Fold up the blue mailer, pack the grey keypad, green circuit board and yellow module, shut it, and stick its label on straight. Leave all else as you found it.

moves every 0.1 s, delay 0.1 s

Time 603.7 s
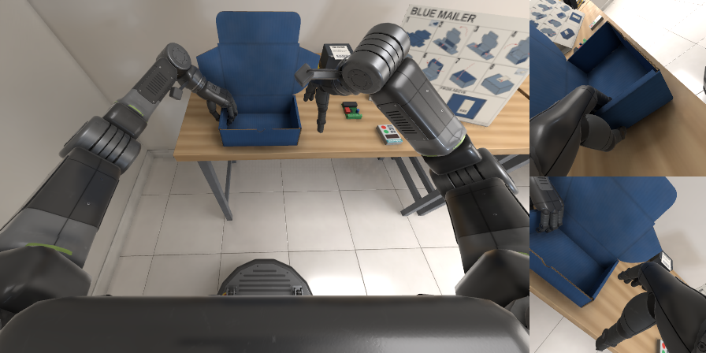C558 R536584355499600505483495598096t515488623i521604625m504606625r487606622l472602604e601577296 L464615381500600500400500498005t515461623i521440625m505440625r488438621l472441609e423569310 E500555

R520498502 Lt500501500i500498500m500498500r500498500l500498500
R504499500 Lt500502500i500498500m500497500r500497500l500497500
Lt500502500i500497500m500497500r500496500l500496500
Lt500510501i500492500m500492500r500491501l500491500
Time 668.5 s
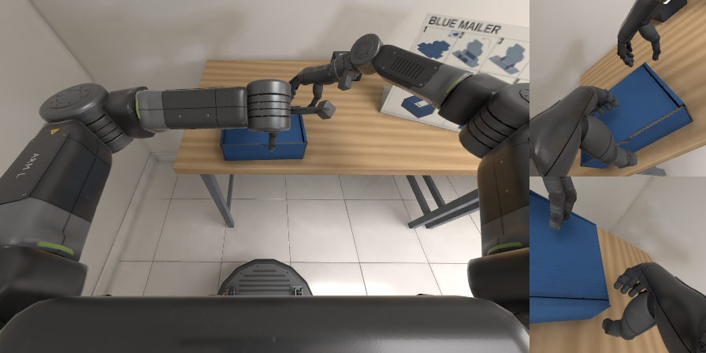C558 R530598385482598509413480545053t515513624i521581626m504580625r487581621l473583610e598548304 L503590344499599513502513401084t515502624i521404625m504403626r487404622l473404606e425554313 E500555

R537468464498525496500t500502500i500498500l499500500 L438476509492513500500l500501501
R538483479501526498500t500504500i500497500r500498500l499498500 L438480508492513500500
R537496500505525501500t500511498i500493499m500496499r500497500l500497500 L454486506494510500500l500500501
R536502515510525504500t499500500i500499500m500499500 L475493504l500499500
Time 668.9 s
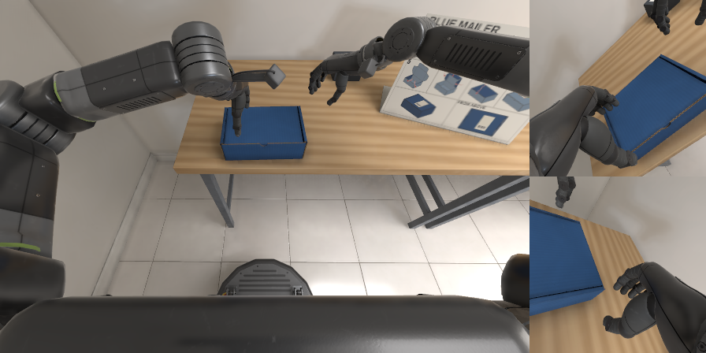C558 R544585374490599513430484569046t515517624i521578626m504579625r487579621l472581610e613532291 L483580347500600503487503401083t515502624i521404625m504404626r487404622l472404606e403550305 E500555

R534505522513523506500t500506499i500496499m500497500r500497500l500497500
R529505523515519506500t500497501i500499500m500499501l500500499
R525505522516517506500t500501500i500498500m500500501l500499500e511529495 Le502500501
R522504523516516506500t500498500i500501500m500500501e511546496
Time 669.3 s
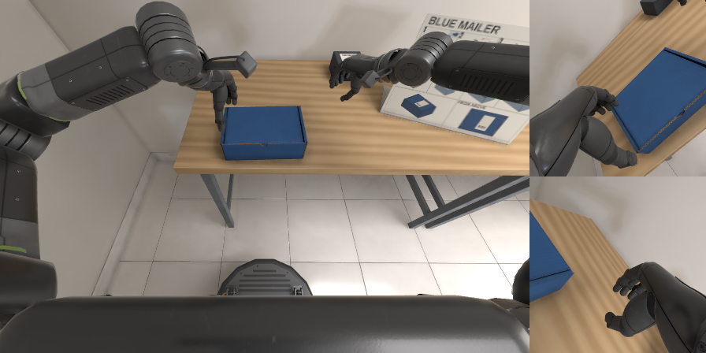C558 R558586382490595531456468584036t515523624i521573625m504576625r487575621l473577609e618531284 L476579348500600500482500402083t515502624i521404625m504404626r487404622l472403606e398550301 E500555

R525505525517517506500t501500500i500501500m500499500r500498500l500498500
R527505529519519506500t500504500i500498500m500498499
R527507531520519506500t500501500m500496499r500498500
R525506530519519506500t500502500i500499500m500498500r500498500l500498500
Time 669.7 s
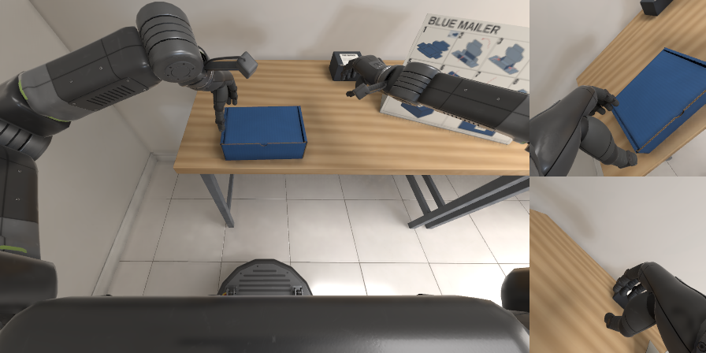C558 R567588393492584554478446581037t515523624i521573625m504575625r487573621l473576609e621550283 L476579348500600500482500402083t515502624i521404625m504404626r487404622l472403606e398550301 E500555

R523506526517517506500t500508498i500496499m500496499
R514503516512511504500t500499500i500500501m500501500
Rt500504500i500497500m500499500
Rt500495501i500501500
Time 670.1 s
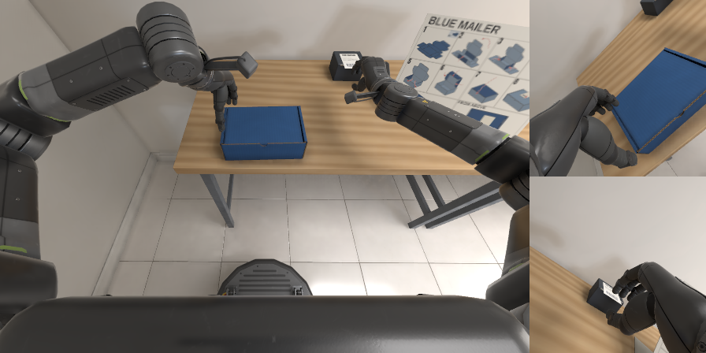C558 R577591404500570571500429570028t515528623i521570625m504572625r487571621l473574609e617566285 L476579348500600500482500402083t515502624i521404625m504404626r487404622l472403606e398550301 E500555

R499498499
hold
hold
hold
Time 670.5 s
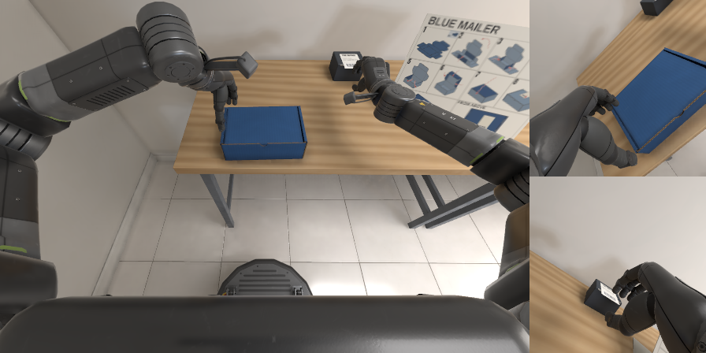C558 R577591404500569572500428569033t515523624i521571625m504571625r487571621l473574609e617567285 L476579348500600500482500402083t515502624i521404625m504404626r487404622l472403606e398550301 E500555

L498500500
R499498499
hold
hold
hold
